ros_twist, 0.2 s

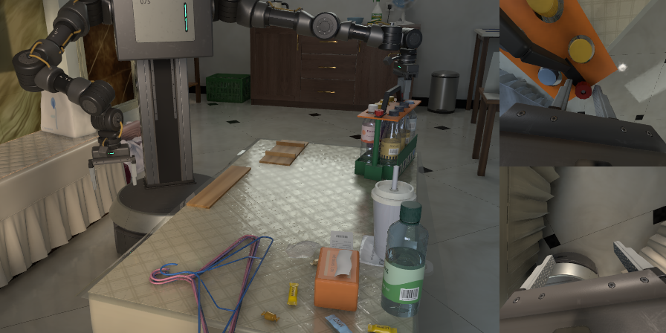R 475 -231 41, 0 0 -100, 0 -100 0, 110. L 393 847 235, 0 0 -100, -99 14 0, 39. Base. Camera 1910 -208 584, -90 27 -34, 29 96 -1

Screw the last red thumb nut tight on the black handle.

right_twist: {linear: {x: 0.000, y: 0.000, z: 0.000}, angular: {x: 0.00, y: 0.00, z: 0.00}}
right_gripper: {position: 0.110}
left_twist: {linear: {x: 0.000, y: 0.001, z: -0.002}, angular: {x: 0.00, y: 0.00, z: 0.00}}
left_gripper: {position: 0.021}
cmd_vel: {linear: {x: 0.000, y: 0.000}, angular: {z: 0.00}}
